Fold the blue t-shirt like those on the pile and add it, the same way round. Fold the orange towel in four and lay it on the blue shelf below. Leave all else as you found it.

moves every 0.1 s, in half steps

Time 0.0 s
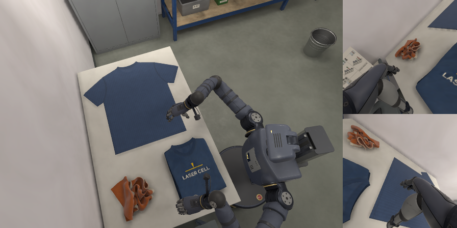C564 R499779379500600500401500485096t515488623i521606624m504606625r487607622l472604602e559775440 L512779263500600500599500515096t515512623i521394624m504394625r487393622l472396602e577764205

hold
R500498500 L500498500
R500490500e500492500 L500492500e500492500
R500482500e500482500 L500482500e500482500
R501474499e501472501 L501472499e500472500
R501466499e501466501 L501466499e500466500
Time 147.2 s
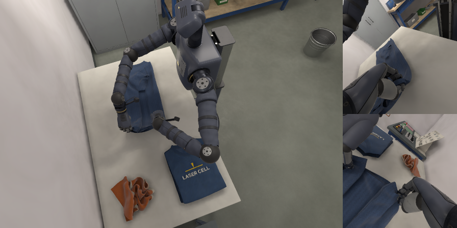C564 R423795373500600503522503402000t514551619i519559626m504557625r487551621l472554609e427742473 L472795382501600500522499403001t518456622i523440626m504440625r487445622l472445609e534726312

hold
R500500500
hold
hold
hold
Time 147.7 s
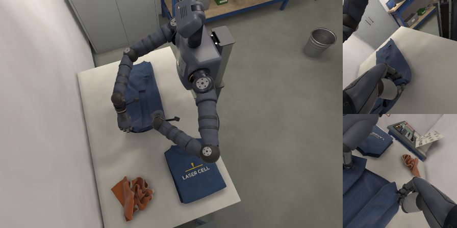C564 R423795373500600503522503402000t514551619i519559626m504557625r487551621l472554609e427742472 L472795382501600500522499403001t518456622i523440626m504440625r487445622l472445609e534726312

R495478513496500501500 L498478516497500500500
R492454527 L496456528496500501500
R488448536496498501500 L495450538494500500500
R488452542496498498500 L492452544496500498500e453488503
R486456544 L489456546496500498500
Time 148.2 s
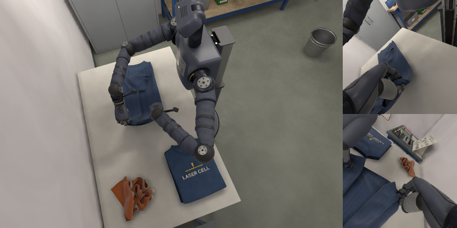C564 R420783381499600500523500403000t514551619i519559626m504557625r487551621l472554609e423738481 L470784391501600496522496403001t518456622i523440626m504440625r487445622l472445609e527724312

R486458546499500499500 L489458549496500498500
R485460551497500500500 L490458554496500498500
R484458556 L489458558494500500500
R484460559499500499500e490480556 L487462562494500500500
R483464560497500497500e493484559 L487464565496500498500
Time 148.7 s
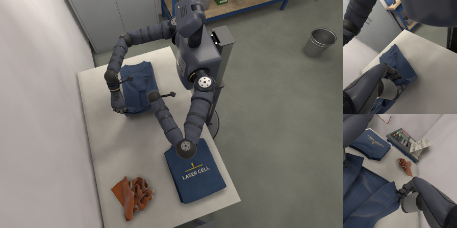C564 R416772396500600497522497403000t514551619i519559626m504557625r487551621l472554609e420734496 L467773406502600491522491403001t518456622i523440626m504440625r487445622l472445609e507721315

R484468565e497488564 L486466569496500498500e408472540
R484470568499500499500 L484470570496500498500
R483472572497500500500 L484474573496500498500
R484476573 L483476575494500500500
R483480575499500499500 L483480577494500500500
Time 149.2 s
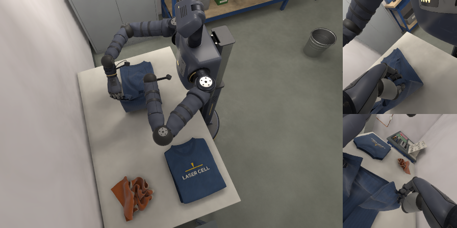C564 R412765415500600495522495403000t514551619i519559626m504557625r487551621l472554609e420732514 L462765426503599486522485404001t518456622i523440626m504440625r487445622l472445609e482714329

R481484576497500497500 L481482579496500498500
R483488577496500498500e517496570 L481486582496500498500e427476580
R483492577 L481492582494500500500e436474583
R483494577497500500500 L482496580494500500500
R484498573 L483498575
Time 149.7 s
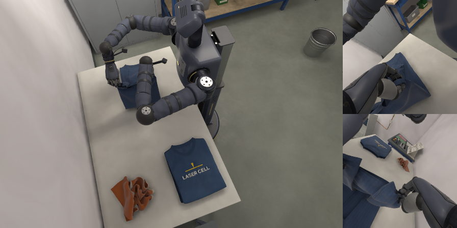C564 R407762436501600491522491403000t514551619i519559626m504557625r487551621l472554609e425732533 L457763448504598481522480404001t518456622i523440626m504440625r487445622l472445609e462708352

R490502545 L490500545499500501500t502472484
L498500513
R502500496 L502500496500500500500
hold
hold
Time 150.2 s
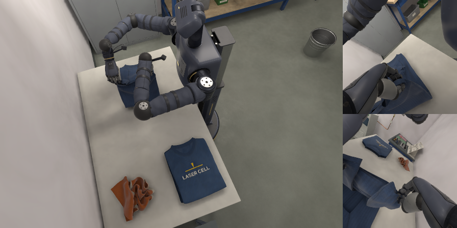C564 R406762439501600492522492403000t514551619i519559626m504557625r487551621l472554609e427732537 L456763451504598480522480405001t518456622i523440626m504440625r487445622l472445609e459708358

hold
R498500504 L500500503
L500500503
hold
hold
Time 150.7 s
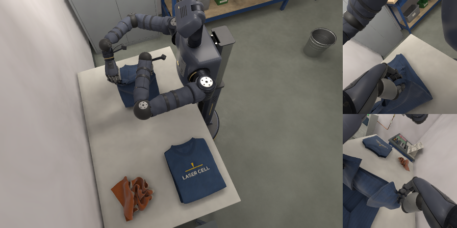C564 R405762440501600492522492403000t514551619i519559626m504557625r487551621l472554609e427732538 L456763452504598480522480405001t518456622i523440626m504440625r487445622l472445609e459708359

hold
hold
R500500497499498499500 L500498497 B500500499
R502500496 B500500496
R502500496 L502500496500498500500 B500500493
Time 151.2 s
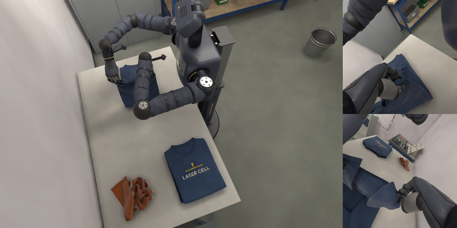C564 R406762440502600491522491403000t514551619i519559626m504557625r487551621l472554609e428732538 L456763452504598480521480404001t518456622i523440626m504440625r487445622l472445609e459708358

R500500494 L502500496 B500500491
R502500490500498500500 L500500494500498500500 B500500489
R502498484500496500500 L500500492500498500500 B500500487
R502498482500496500500 L500500489500496500500 B500500484
R502500479500496500500 L499500487500494500500 B500500483
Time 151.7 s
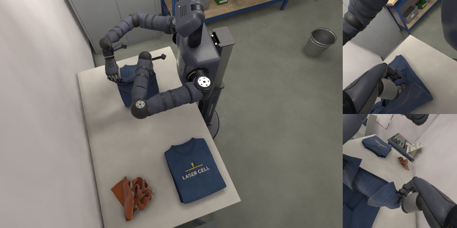C564 R405762443502600491520491402000t514551619i519559626m504557625r487551621l472554609e430733539 L456763454504598480520480404001t518456622i523440626m504440625r487445622l472445609e455708360

R502500476501494501500 L500500486500494500500 B500500481
R504500472500492500500 L500500483500494500500 B500500480
R504500469500492500500 L500498480500494500500 B500500479
R504500466500494500500 L500498480500492500500 B500500478
R502498465499492501500 L499500479500492500500 B500500477
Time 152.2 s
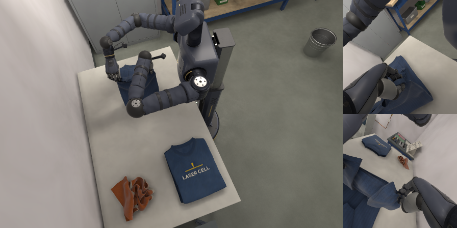C564 R405763445501600492519491402000t514551619i519559626m504557625r487551621l472554609e433733540 L456763455503598480518480404001t518456622i523440626m504440625r487445622l472445609e450708361

R502498465499492501500e484494466 L501500477499492499500 B500500477
R502498462500492500500e484492466 L501500477499492499500 B500500477
R504500460500492500500 L501500477500492500500 B500500477
R505500459500492500500 L499500476500490500500 B500500477
R504500460500492500500 L499500476500490500500i497522491 B500500478
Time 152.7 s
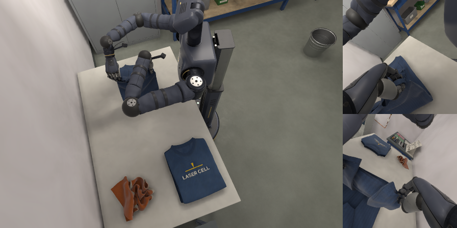C564 R405762445501600491518491402000t514551619i519559626m504557625r487551621l472554609e437732539 L456763455504598480518480404001t518456622i523440626m503440626r487445622l472445609e445708362

R502500462500490500500 L501500477500492500500 B500500480
R502500462499490501500 L501500477500492500500 B500500481
R504498463499492501500 L499498479499492501500r500502500 B500500483
R502498468500494500500 L500498480499492501500e509492480 B500500484
R502500470500494500500 L500500483500494500500e509494478 B500500486
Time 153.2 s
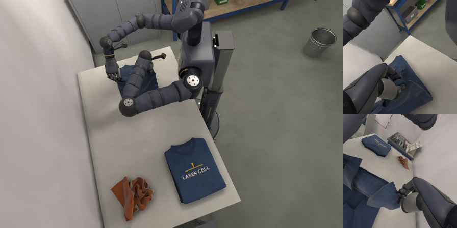C564 R405762444501600491519491402000t514551619i519559626m504557625r487551621l472554609e439732536 L456763455503598480519480404001t518456622i521440626m503440626r487445622l472445609e442707362

R503500475500494500500 L500500483500494500500e509498483 B500500488
R502500476500494500500 L499500484500494500500e509496486 B500500491
R502498479 L499500487500496500500e507496487 B500500494
R502498482500496500500 L500500492e504500490 B500500496
R502500487 L502498493500498500500
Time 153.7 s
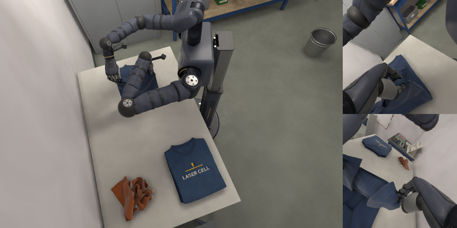C564 R405762442501600491521491403000t514551619i519559626m504557625r487551621l472554609e440732533 L456763453504598480520480404001t518456622i521440626m503440626r487446622l472445609e441707361

R502500490500498500500 L500498494
R502500493 L500500497500498500500
R502500496500498500500 L500500497
hold
hold
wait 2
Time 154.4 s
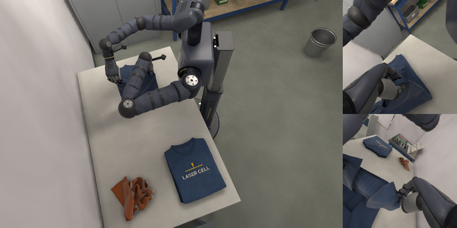C564 R406762441502600492522491403000t514551619i519559626m504557625r487551621l472554609e439732532 L456763452504598480521480404001t518456622i521440626m503440626r487446622l472445609e441707360

hold
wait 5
R494498528 L492498530499498499500
R486498558499500499500 L483498560496498498500
R481500573496498498500 L481502579493498498500
R481506579 L481506582
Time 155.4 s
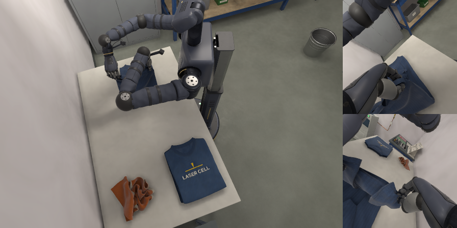C564 R403762450502600490522490403000t514551619i519559626m504557625r487551621l472554609e441733538 L453763463505597477522477405001t518456622i521440626m503440626r487446622l472445609e436706373

R484510573497500500500 L483510575496500498500
R484516565e519504540 L484514568494500500500
R484518562499500499500 L486520563494500500500m501512495
R486522563 L486522563e494506569
R486526560497500500500 L484526562497500500500e497508564
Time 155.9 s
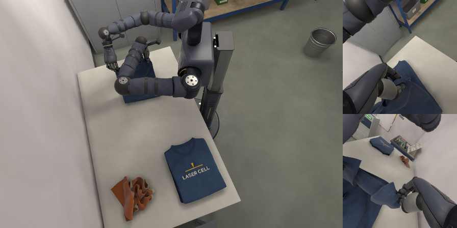C564 R399767469503599488522488403000t514551619i519559626m504557625r487551621l472554609e447736548 L449767482507596473522472406001t518456622i521440626m503440626r487446622l472445609e432707394

R487528556497500500500 L486528558494500500500i499523491e498516562
R489532552499500499500 L487532553e501520562
R489536546499500499500 L489536549497500500500t501471484r501502499e503534558
R489538544497500500500 L490538545497500500500t501470483i489517492m501513494r500502499l500501500e503556550
R489540541497500500500e507510510 L490538542496500498500t503473485r500502500e506570544
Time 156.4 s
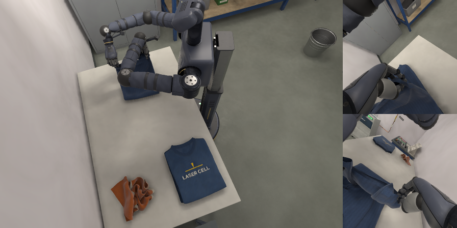C564 R395776483503599485522485404000t514551619i519559626m504557625r487551621l472554609e451740554 L445777496507595468521467408000t516453621i528444625m504443625r488447622l472445609e433716410

R491540537e510516507 L489540538496500498500i492518492l500501500e512558541
R495542532499500499500e510520504 L492544532496500501500i495521490e512548538
R496544528497500500500 L495544530496500501500t505474485i494521491l500501500e513548534
R494544525497500500500 L495544527497500500500i491519492m501512495e513542529
R494546522 L494544522497500500500i490517493e515542527
